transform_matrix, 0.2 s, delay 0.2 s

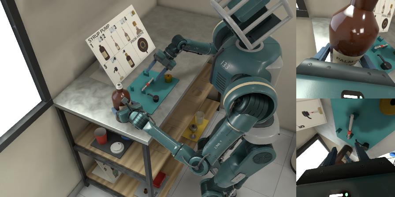R 422 -235 113, 65 33 -69, -75 14 -65, 55. L 561 -38 78, 51 -79 -35, -84 -54 0, 85. Base. Camera 311 1024 1140, 8 -72 -69, -100 -5 -7
right matrix: 0.116 -0.750 0.651 0.422 -0.936 0.137 0.325 -0.235 -0.333 -0.647 -0.686 0.113; gripper: 0.055
left matrix: 0.192 -0.839 0.508 0.561 -0.296 -0.543 -0.786 -0.038 0.936 0.001 -0.353 0.078; gripper: 0.085
base: 0.000 0.000 0.000

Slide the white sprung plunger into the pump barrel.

right matrix: -0.113 -0.769 0.629 0.409 -0.857 0.396 0.330 -0.258 -0.503 -0.501 -0.704 0.092
left matrix: 0.194 -0.839 0.509 0.561 -0.298 -0.545 -0.784 -0.038 0.935 0.000 -0.355 0.078; gripper: 0.075
